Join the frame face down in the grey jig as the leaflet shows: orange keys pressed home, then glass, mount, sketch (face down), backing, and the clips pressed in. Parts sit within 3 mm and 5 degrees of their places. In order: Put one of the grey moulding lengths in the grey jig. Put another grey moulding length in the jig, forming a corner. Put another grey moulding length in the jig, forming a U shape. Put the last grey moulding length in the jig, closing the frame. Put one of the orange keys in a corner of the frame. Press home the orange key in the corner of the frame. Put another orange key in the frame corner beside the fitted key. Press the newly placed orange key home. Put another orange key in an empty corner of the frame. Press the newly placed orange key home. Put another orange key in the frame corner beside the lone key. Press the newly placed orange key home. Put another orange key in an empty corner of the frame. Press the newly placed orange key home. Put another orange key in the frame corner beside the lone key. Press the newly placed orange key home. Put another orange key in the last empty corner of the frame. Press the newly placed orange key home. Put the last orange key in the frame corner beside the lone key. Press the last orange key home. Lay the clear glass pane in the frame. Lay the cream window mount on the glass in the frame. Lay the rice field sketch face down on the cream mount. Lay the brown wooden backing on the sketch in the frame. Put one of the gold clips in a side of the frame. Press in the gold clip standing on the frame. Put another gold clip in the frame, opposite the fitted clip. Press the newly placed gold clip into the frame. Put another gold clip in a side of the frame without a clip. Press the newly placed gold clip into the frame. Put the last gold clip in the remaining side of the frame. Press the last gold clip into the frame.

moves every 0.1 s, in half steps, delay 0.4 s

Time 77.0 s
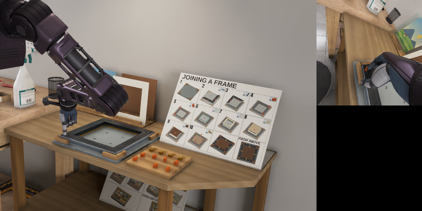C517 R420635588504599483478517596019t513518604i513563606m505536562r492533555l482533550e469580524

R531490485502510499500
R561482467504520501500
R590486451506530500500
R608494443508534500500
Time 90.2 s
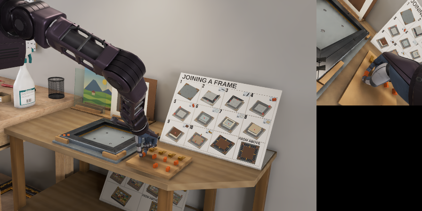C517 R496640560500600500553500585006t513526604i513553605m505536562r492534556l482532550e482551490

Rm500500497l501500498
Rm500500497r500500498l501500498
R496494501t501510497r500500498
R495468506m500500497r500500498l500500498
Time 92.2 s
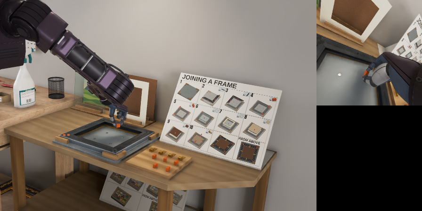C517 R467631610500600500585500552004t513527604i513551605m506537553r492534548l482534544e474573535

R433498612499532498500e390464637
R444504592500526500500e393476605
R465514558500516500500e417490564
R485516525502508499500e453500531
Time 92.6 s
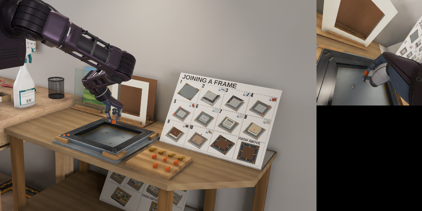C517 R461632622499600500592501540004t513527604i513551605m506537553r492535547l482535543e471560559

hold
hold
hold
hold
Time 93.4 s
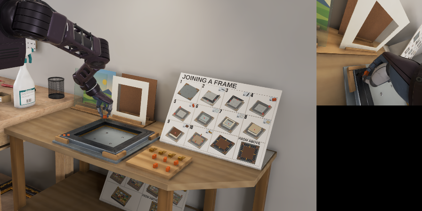C517 R451634641500600500598500522004t514527604i513551605m506537553r491536547l482535543e449556581

R497498497
hold
hold
hold
R498500499
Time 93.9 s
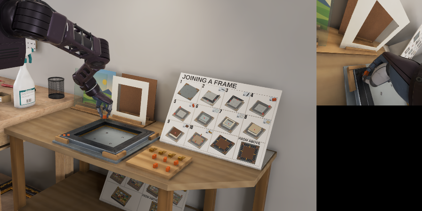C517 R450635641500600500598500522004t514527604i513551605m506537553r491536547l482535543e449556581

R498504499
R497508497
R497510497
R497510497
R496508499
R496506501
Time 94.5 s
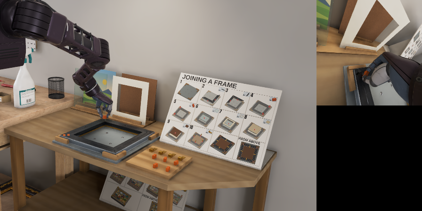C517 R450635641500600500598500522004t514527604i513551605m506537553r491536547l482535543e450556581

hold
R498500499
hold
hold
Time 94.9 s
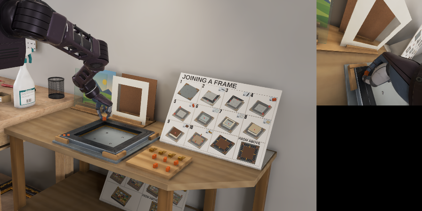C517 R450637641500600500598500522004t514527604i513551605m506537553r491536547l482535543e449557581

hold
hold
Rt500510497i501489496
hold
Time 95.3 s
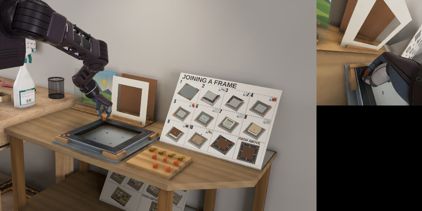C517 R450637641500600500598500522004t514527604i513551605m506537553r491536547l482535543e448557581

R498496499
R499490498
R500488500
hold
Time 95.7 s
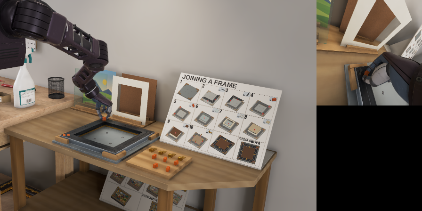C517 R450637641500600500598500522004t513527604i513551605m506537553r491536547l482535543e448557581

hold
hold
R498500499
R496502499
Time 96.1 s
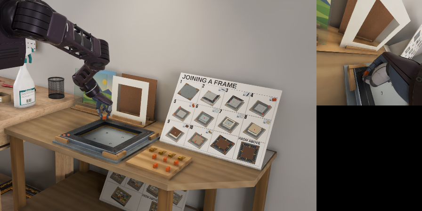C517 R450635641500600500598500522004t513527604i513551605m506537553r491536547l482535543e449557581

R496504499
R496504501500498500500
R498506501
R498506499
R498506499
hold
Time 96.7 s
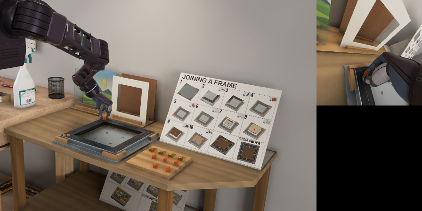C517 R450636641500600500598500522004t513527604i513551605m506537553r491536547l482535543e449557581

hold
hold
Rt500507499i501492498
Rt500502500i500498500
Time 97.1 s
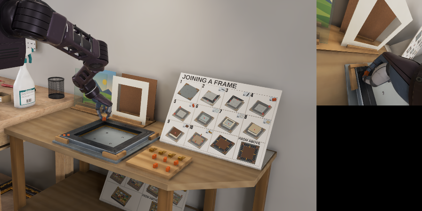C517 R450637641500600500597500523004t513527604i513551605m506537553r491536547l482535543e448558581

Rt500499500i500501500
Rt500497500i500503500
Rt500495500i500505500
Rt500493500i500508500m500498503r500499504l501498502
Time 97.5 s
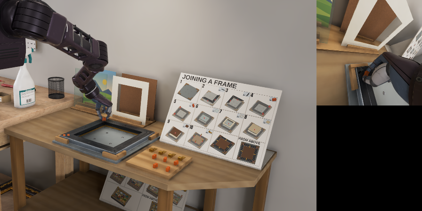C517 R450637641500600500597500523004t513527604i513551605m506537553r491536547l482535543e448558581

Ri500506500m500499506r500499503l500498504
Rm500499506r501498504l500499503
Rm500500505r500499504l500500502
Rm500501504r500500504
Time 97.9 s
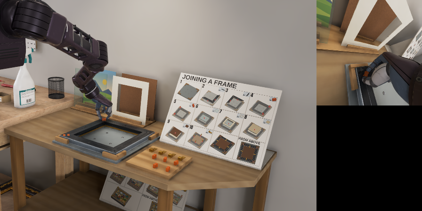C517 R450637641500600500597500523009t513524604i513554605m506537553r491536547l482535543e448558581

Rl500500501
R498498499r500500502l500500501
R498494499499500502500l500500501
R491486497497500509500l501500501
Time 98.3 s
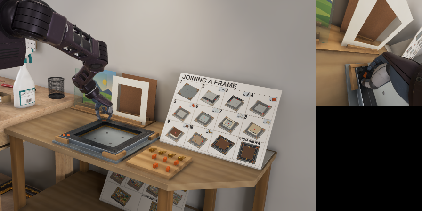C517 R450637641500600500597500523017t513519604i513560605m506536559r492534552l482533546e448558581

R482480495495500518500l501500501
R477488492495500525500l500500501
R479500492494500523500l500500502
R486514494496500514500
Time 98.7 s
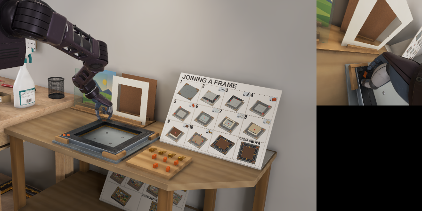C517 R450637641499600500597501523018t513518604i513560605m506537562r492534555l482533548e448558581

R493520498
R496522499501500502500
R493526498
R493526498i500502501
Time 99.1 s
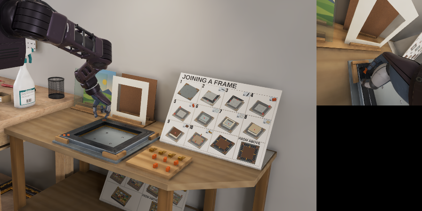C517 R446635639486599497596515523018t513518604i513560605m506537562r492534555l482533549e452556580

R491518498i500503501
R491502498i499505502
R491486498
R494484500i500504502
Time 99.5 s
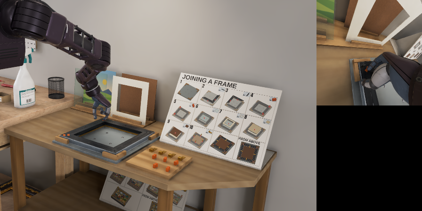C517 R446637639484599497596516522016t513518604i513558604m506537562r492534556l482533550e451558579

Ri500501500
Ri500498499
hold
hold
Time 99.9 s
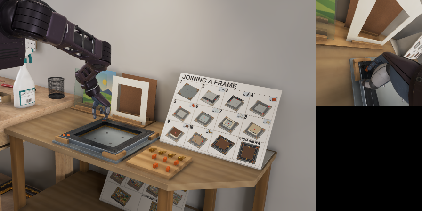C517 R445636639484599496596517523018t513518604i512562606m506537562r492534556l482533550e452557579

R512494484499502498500e519488492
R532484459501506498500e548474479
R553480432501510496500e571456466
R568486413501512496500e576450461
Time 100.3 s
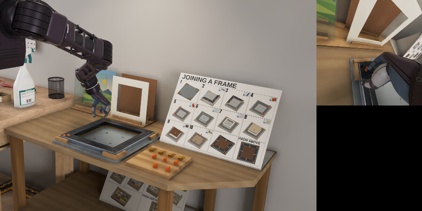C517 R445635639483598496596517523018t513518604i512561605m506537562r492534556l482533550e453556579

R575496403500512494500e575458449
R577500400498514494500e571474435
R577500400499514496500e566482428
R577498402501514496500e561480426
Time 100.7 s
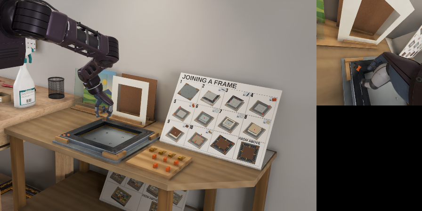C517 R451633633484599497597516519018t513518604i512561605m506537562r492534556l482533550e460552576

R577498402500512494500
R575498403498512494500
R575500403498514494500
R576500404500514494500
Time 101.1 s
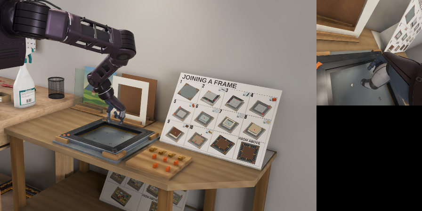C517 R466632614488599499599512511018t513518604i512561605m506537562r492534556l482533550e474546564

R577500402500514494500
R575498403498512494500
R575498403498512494500
R576500404498512494500
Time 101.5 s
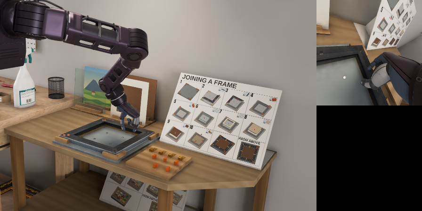C517 R482632595491600500600509502018t513518604i512561605m506537562r492534555l482533550e485543548

R578500404500514494500
R578498404500514494500
R567504416498512494500
R546516438498508494500
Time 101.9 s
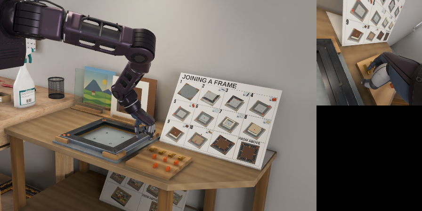C517 R498632576495600500600505493018t513518604i512561605m506537562r492534556l482533550e490541530

R525518465
R511510486499502498500
hold
hold
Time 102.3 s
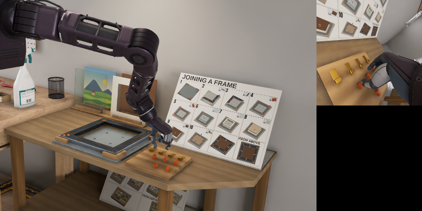C517 R513633557498600500599502485018t513518604i512561605m506537562r492534556l482533550e491539514

hold
hold
hold
R497500505
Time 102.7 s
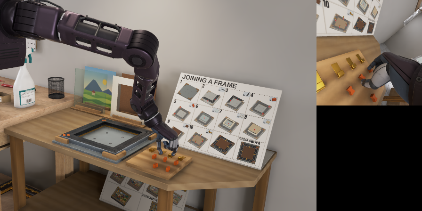C517 R517635553500600500598500483018t513518604i512561605m506537562r492534555l482533550e491540513

hold
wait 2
R494488495500488500500
R490478488500474500500e496492451
R484480480500450500500e491488428
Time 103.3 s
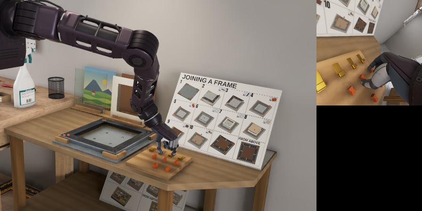C517 R517635553500600500598500483018t513518604i512561605m506537562r492534555l482533550e491540513

R479490471500430500500
R476496469500422500500
R476498469500422500500
R477500471502420501500
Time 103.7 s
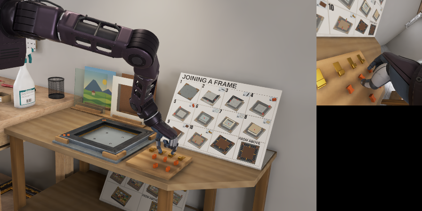C517 R516633553500600500600500490018t513518604i512561605m506537562r492534555l482533550e490539509

R476500469502418501500
R476502469500420500500
R477504473500426500500
R484512482500448500500
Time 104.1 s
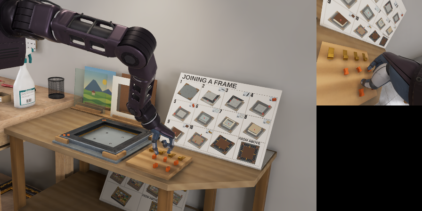C517 R512632547500600499593500538018t513518604i512561605m506537562r492534556l482533550e488536495

R490518488499472502500
R495514497499488502500
hold
hold
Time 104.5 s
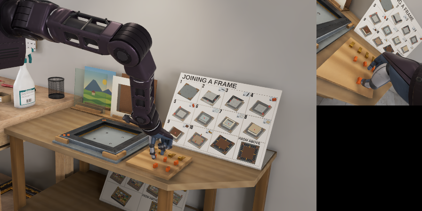C517 R508632541501600500560499580018t513518604i512561605m506537562r492534555l482533550e485533486

hold
R496508501500508500500t500504500i500496500
R496518501500512500500
R499522502499510498500t500504500i500496500
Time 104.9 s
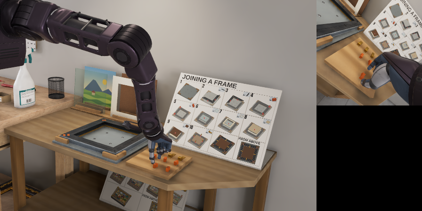C517 R507635540500600500549500587018t513518604i512561605m506537562r492534556l482533550e485534487

R499518502t500504500i500496500
Rt500504500i500496500
R498502501500500500500i501496500
Rt500503500i501496500
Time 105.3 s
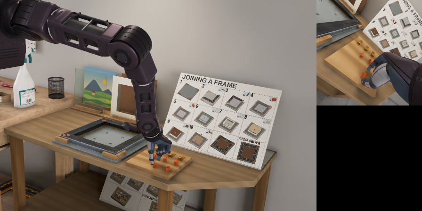C517 R507637539499600500552500585014t513521604i512558605m506537562r492534555l482533550e485535488

Rt500504500i501496500
Ri500499500
Rt500503499i500497499
Rt501507497i501492497m500500498r500500498l500500498
